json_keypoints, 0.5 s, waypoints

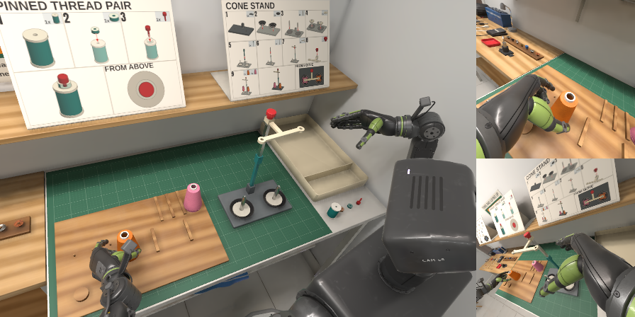R 358 -283 1183, 16 89 -42, 98 -18 0, 96, tips 15 -12 123, 21 106 124, 4 106 125, -13 107 122, -28 104 102. L 497 376 890, 50 -55 -67, -73 -68 1, 57, tips 15 2 125, 15 -95 125, 7 -44 74, -10 -40 66, -21 -39 60. Base. Camera 43 415 1681, 53 -48 -70, -56 -81 14
{"right": {"points": [338.5, -390.1, 1233.5, 300.6, -272.7, 1183.1, 414.8, -293.0, 1183.3], "thumb": [15.0, -12.0, 123.1], "index": [21.1, 105.7, 124.2], "middle": [4.0, 106.2, 125.3], "ring": [-12.5, 106.7, 121.6], "little": [-28.1, 104.4, 102.2]}, "left": {"points": [436.8, 441.8, 970.0, 469.1, 349.7, 890.3, 525.5, 401.8, 889.8], "thumb": [15.0, 2.1, 124.5], "index": [14.9, -95.4, 125.3], "middle": [6.6, -44.0, 73.8], "ring": [-9.6, -39.8, 65.8], "little": [-21.2, -38.8, 59.8]}, "base": [0.0, 0.0, 0.000]}

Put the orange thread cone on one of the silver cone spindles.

{"right": {"points": [338.4, -390.1, 1233.5, 300.5, -272.7, 1183.2, 414.7, -293.0, 1183.3], "thumb": [14.9, -11.9, 123.1], "index": [21.1, 105.6, 124.3], "middle": [3.9, 106.2, 125.3], "ring": [-12.6, 106.7, 121.6], "little": [-28.2, 104.3, 102.2]}, "left": {"points": [450.9, 425.3, 958.5, 483.2, 333.9, 878.0, 539.4, 385.9, 878.0], "thumb": [15.1, 2.1, 124.6], "index": [15.0, -95.6, 125.3], "middle": [6.6, -44.0, 74.0], "little": [-21.0, -38.8, 59.9]}, "base": [-0.1, 0.2, 0.000]}
